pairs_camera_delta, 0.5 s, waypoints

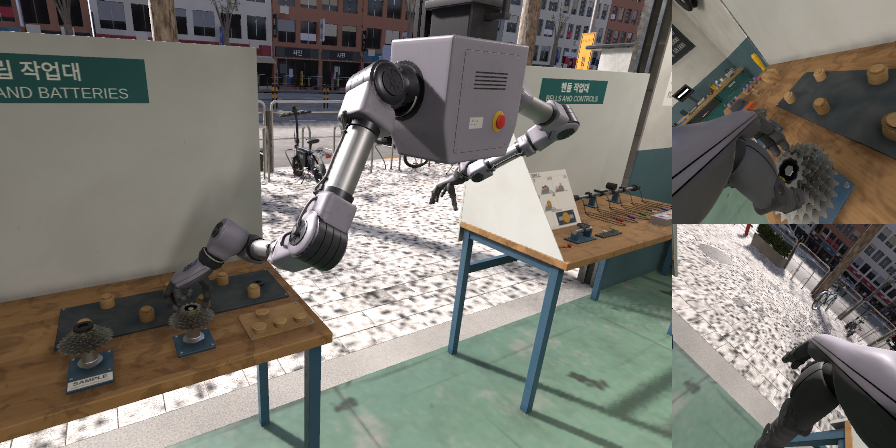R 444 -80 1683, -3 94 33, -62 -27 74, 96, tips 15 -12 123, 26 105 124, 5 106 125, -16 106 122, -40 102 103. L -378 209 1062, -5 95 32, 99 0 14, 54, tips 15 -12 124, 24 -81 126, 5 -82 126, -11 -40 64, -27 -37 58. Base. Camera 666, 3 -94 -33

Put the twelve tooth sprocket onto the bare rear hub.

L: position x=+2 y=-7 z=-3 grip=-17 thumb thumb_x=+0 thumb_y=-11 thumb_z=+0 index index_x=-1 index_y=+10 index_z=+0 middle middle_x=+0 middle_y=+8 middle_z=+0 ring ring_x=+0 ring_y=+0 ring_z=+2 little little_x=-1 little_y=+0 little_z=+1
